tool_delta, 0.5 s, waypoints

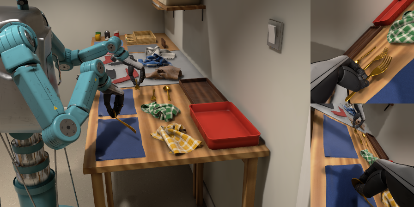R -181 535 1272, -5 100 -5, 71 7 70, 0, tips 16 35 123, 20 47 124, 8 46 126. L -111 541 1671, 0 100 0, -100 0 -8, 2, tips 16 -38 124, 22 -54 125, 5 -55 125. Base. Camera 603, -1 37 93, 100 3 0

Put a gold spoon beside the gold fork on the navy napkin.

R509499508511505533500t499511496i500490496m497494496 L500500500500500500498t502482493i499513495m500506497
